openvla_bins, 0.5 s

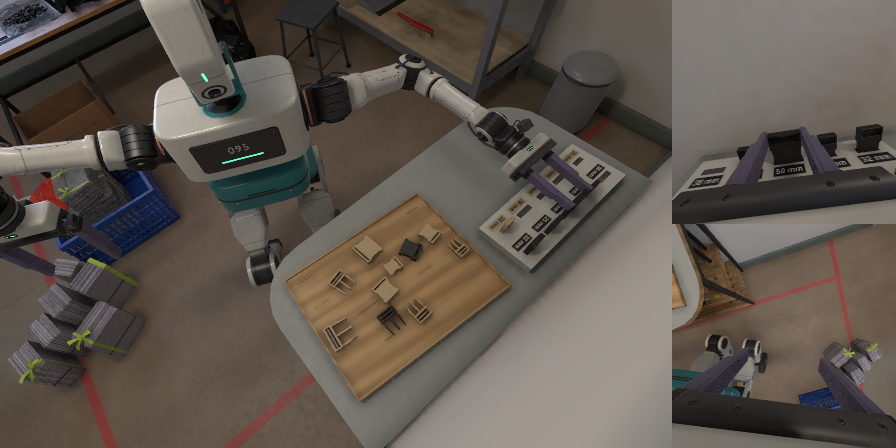R -520 74 718, 11 49 87, -97 25 -2, 128. L 570 -67 834, 65 71 -28, -76 60 -23, 57. Base. Camera 833, -11 -49 -87

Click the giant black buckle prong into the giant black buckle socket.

128 128 128 128 128 128 255 128 129 130 128 128 128 144 128 128 128
